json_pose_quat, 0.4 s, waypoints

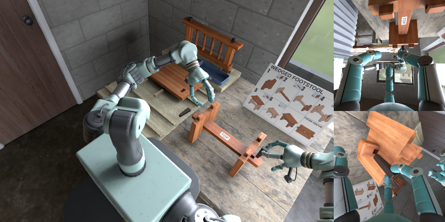R 534 -240 1001, 1 77 -64, 2 64 77, 70, tips 0 -102 136, 14 4 143, -13 3 142. L 491 73 1117, -16 -75 -64, 91 15 -40, 44, tips 0 30 147, 26 -15 147, -26 -15 146. Base. Camera -78 -211 1790, 46 43 -78, 70 -71 2
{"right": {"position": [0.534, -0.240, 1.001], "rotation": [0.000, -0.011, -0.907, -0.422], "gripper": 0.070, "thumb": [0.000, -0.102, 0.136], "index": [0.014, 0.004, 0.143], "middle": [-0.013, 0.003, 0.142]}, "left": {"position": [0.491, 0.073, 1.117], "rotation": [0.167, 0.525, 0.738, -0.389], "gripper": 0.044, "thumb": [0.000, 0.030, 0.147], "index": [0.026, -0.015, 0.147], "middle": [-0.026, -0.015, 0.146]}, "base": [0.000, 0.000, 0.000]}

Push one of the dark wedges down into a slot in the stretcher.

{"right": {"position": [0.534, -0.226, 0.982], "rotation": [0.012, -0.017, -0.905, -0.424], "gripper": 0.055, "thumb": [0.000, -0.101, 0.137], "index": [-0.003, 0.001, 0.134], "middle": [0.003, 0.001, 0.134]}, "left": {"position": [0.490, 0.074, 1.117], "index": [0.025, -0.015, 0.146]}}
